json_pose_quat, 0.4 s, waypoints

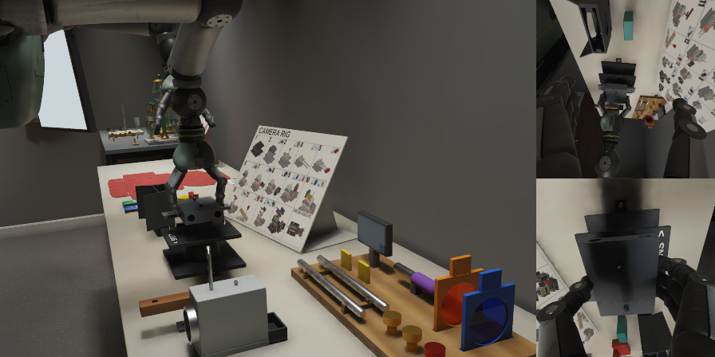R 418 87 120, 0 0 -100, -100 0 0, 81, tips 0 -52 145, 23 46 146, 0 46 146, -23 46 146. L 452 354 279, -1 -48 -88, 100 0 -1, 126, tips 0 76 145, 23 -74 147, 0 -74 147, -23 -74 147. Base. Camera 207 -990 406, 33 92 -21, 94 -35 -5
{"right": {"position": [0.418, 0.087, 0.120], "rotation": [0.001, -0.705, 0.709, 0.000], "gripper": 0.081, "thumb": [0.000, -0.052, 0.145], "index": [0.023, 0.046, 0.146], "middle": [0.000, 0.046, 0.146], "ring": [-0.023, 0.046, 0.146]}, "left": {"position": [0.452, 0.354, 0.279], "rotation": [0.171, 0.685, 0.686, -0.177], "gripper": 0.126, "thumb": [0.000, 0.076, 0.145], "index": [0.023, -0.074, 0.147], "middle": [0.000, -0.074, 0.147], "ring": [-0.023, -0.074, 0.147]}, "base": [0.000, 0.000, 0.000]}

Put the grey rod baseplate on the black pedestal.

{"right": {"position": [0.419, 0.087, 0.117], "rotation": [0.002, -0.706, 0.709, 0.001], "gripper": 0.066, "thumb": [0.000, -0.002, 0.131], "index": [0.023, 0.016, 0.141], "middle": [0.000, 0.015, 0.141], "ring": [-0.023, 0.016, 0.141]}, "left": {"rotation": [0.171, 0.685, 0.686, -0.176]}}
